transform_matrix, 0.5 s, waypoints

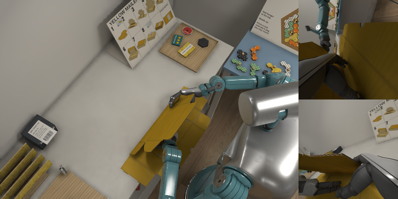R 437 -68 880, -9 94 -34, 100 8 -4, 73, tips 15 3 125, 21 90 126, 4 91 126. L 436 77 815, 62 -1 -78, -2 100 -3, 96, tips 16 12 123, 22 -108 123, 4 -106 126. Base. Camera 154 632 2365, 26 -39 -88, -82 -57 1
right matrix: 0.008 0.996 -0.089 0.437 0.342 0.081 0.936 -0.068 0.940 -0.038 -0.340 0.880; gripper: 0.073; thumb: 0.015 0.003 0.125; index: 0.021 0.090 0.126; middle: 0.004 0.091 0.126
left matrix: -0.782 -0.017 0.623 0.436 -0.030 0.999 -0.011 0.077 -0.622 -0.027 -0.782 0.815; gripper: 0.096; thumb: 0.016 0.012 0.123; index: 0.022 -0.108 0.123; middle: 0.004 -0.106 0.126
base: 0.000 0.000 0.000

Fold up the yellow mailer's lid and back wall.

right matrix: 0.453 0.880 -0.139 0.512 0.250 0.024 0.968 -0.067 0.856 -0.474 -0.209 0.894; gripper: 0.071; index: 0.021 0.091 0.126; middle: 0.005 0.087 0.125
left matrix: -0.786 -0.024 0.618 0.437 -0.023 1.000 0.009 0.079 -0.618 -0.008 -0.786 0.809; gripper: 0.087; thumb: 0.017 0.007 0.123; index: 0.023 -0.100 0.126
